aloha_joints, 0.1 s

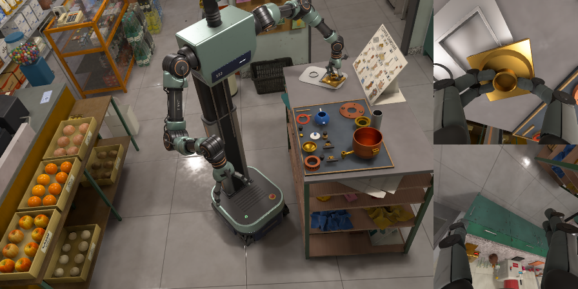R joints 14 28 109 29 -104 -81, 524 -352 1140, 29 0 -96, 0 100 0, 126, tips 0 -75 146, 12 74 147, -12 74 147. L joints -49 71 63 104 -41 123, 142 697 929, -2 -1 -100, 97 -26 -2, 32, tips 0 25 129, 12 -23 130, -12 -24 130. Torso joints 945. Base. Camera 1287 -718 2268, -64 30 -70, 58 79 -19
[-0.861, 1.237, 1.103, 1.807, -0.708, 2.145, 0.25, 0.000, 0.025, 0.129, 0.012, -0.023, 0.130, -0.012, -0.024, 0.130, 0.249, 0.482, 1.904, 0.499, -1.816, -1.413, 1.00, 0.000, -0.075, 0.146, 0.012, 0.074, 0.147, -0.012, 0.074, 0.147, 0.945, 0.000, 0.000, 0.000]

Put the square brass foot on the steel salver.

[-0.875, 1.245, 1.109, 1.823, -0.699, 2.143, 0.14, 0.000, 0.012, 0.123, 0.012, -0.012, 0.125, -0.012, -0.012, 0.125, 0.247, 0.484, 1.908, 0.501, -1.816, -1.411, 1.00, 0.000, -0.075, 0.146, 0.012, 0.074, 0.147, -0.012, 0.074, 0.147, 0.945, 0.000, 0.000, 0.000]
